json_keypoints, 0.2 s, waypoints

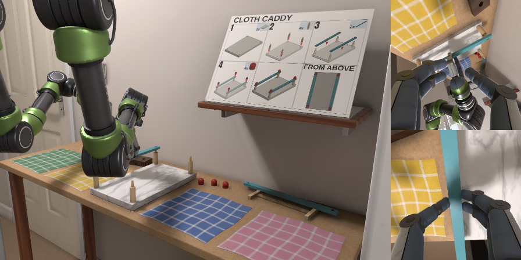R 495 110 97, 12 3 -99, -2 -100 -3, 14, tips 0 -16 145, 12 15 146, -12 15 146. L 514 255 216, 9 -66 -74, 83 -36 42, 29, tips 0 24 145, 12 -23 147, -12 -23 147. Base. Camera -332 -792 501, 79 56 -24, 58 -81 1
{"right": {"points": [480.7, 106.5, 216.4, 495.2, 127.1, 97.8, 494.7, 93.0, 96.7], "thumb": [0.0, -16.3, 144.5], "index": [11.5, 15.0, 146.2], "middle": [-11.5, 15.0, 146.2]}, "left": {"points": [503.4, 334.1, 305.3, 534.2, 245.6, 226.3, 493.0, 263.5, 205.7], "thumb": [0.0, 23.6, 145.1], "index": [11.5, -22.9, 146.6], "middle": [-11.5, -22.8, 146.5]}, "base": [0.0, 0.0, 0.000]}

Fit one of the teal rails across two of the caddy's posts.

{"right": {"points": [480.7, 107.5, 206.4, 495.1, 120.3, 87.5, 494.8, 99.8, 87.0], "thumb": [0.0, 1.9, 137.2], "index": [11.5, -0.3, 140.0], "middle": [-11.5, -0.3, 140.0]}, "left": {"points": [503.5, 333.7, 305.5, 534.5, 245.2, 226.5, 492.8, 263.3, 205.7], "thumb": [0.0, 23.9, 145.2], "index": [11.5, -23.0, 146.6], "middle": [-11.5, -22.6, 146.5]}, "base": [-0.1, -0.1, 0.001]}
